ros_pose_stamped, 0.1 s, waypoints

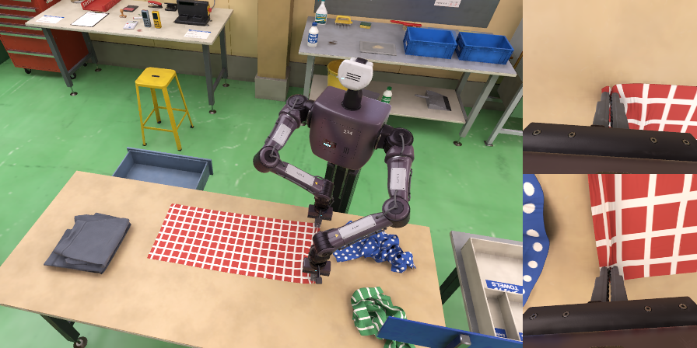R 258 22 814, 0 0 -100, 37 -93 0, 3. L 524 126 814, 0 0 -100, 37 -93 0, 3. Base. Camera 1280 298 2217, -60 -35 -72, -51 86 1
right_pose: {position: {x: 0.2575, y: 0.0220, z: 0.8137}, orientation: {x: -0.982, y: -0.189, z: -0.002, w: 0.001}}
right_gripper: {position: 0.0030}
left_pose: {position: {x: 0.5237, y: 0.1262, z: 0.8138}, orientation: {x: 0.982, y: 0.187, z: -0.001, w: 0.001}}
left_gripper: {position: 0.0025}
base: {forward: 0.0000, left: 0.0000, turn_left: 0.000}

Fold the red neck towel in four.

right_pose: {position: {x: 0.2578, y: 0.0187, z: 0.8300}, orientation: {x: -0.981, y: -0.192, z: 0.002, w: 0.002}}
right_gripper: {position: 0.0055}
left_pose: {position: {x: 0.5241, y: 0.1241, z: 0.8296}, orientation: {x: 0.981, y: 0.194, z: 0.000, w: -0.002}}
left_gripper: {position: 0.0036}
base: {forward: 0.0002, left: 0.0001, turn_left: 0.000}
